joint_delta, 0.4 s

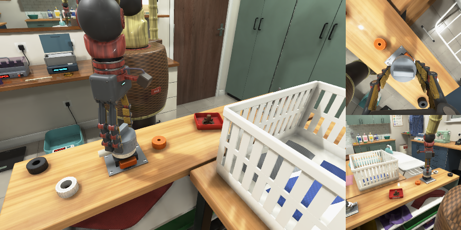R joints 39 22 37 89 0 33 110, 467 -348 89, 0 0 -100, 53 -85 0, 73. Torso joints 374. Camera 835 -527 391, -60 61 -52, 71 71 1

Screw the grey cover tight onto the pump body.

R501506497495505509879491
